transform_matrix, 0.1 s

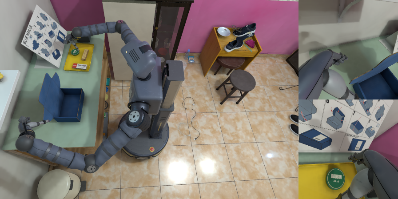R 614 -491 95, 3 -3 -100, 80 -60 4, 96, tips 15 -12 123, 21 104 125, 4 106 125, -12 107 121, -28 104 103. L 627 207 237, -21 -69 -69, -98 14 17, 96, tips 15 12 123, 21 -106 124, 4 -106 125, -13 -107 122, -28 -104 102. Base. Camera 88 562 1184, -8 -47 -88, -100 1 8
right matrix: 0.604 0.797 0.027 0.614 0.797 -0.603 -0.026 -0.491 -0.005 0.038 -0.999 0.095; gripper: 0.096; thumb: 0.015 -0.012 0.123; index: 0.021 0.104 0.125; middle: 0.004 0.106 0.125; ring: -0.012 0.107 0.121; little: -0.028 0.104 0.103
left matrix: 0.022 -0.977 -0.213 0.627 -0.707 0.135 -0.694 0.207 0.707 0.166 -0.688 0.237; gripper: 0.096; thumb: 0.015 0.012 0.123; index: 0.021 -0.106 0.124; middle: 0.004 -0.106 0.125; ring: -0.013 -0.107 0.122; little: -0.028 -0.104 0.102
base: 0.000 0.000 0.000

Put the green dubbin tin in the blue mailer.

right matrix: 0.604 0.797 0.027 0.615 0.797 -0.603 -0.026 -0.492 -0.005 0.038 -0.999 0.077; gripper: 0.093; thumb: 0.015 -0.004 0.125; index: 0.021 0.099 0.126; middle: 0.004 0.101 0.125; ring: -0.012 0.101 0.121; little: -0.028 0.100 0.105
left little: -0.028 -0.104 0.103
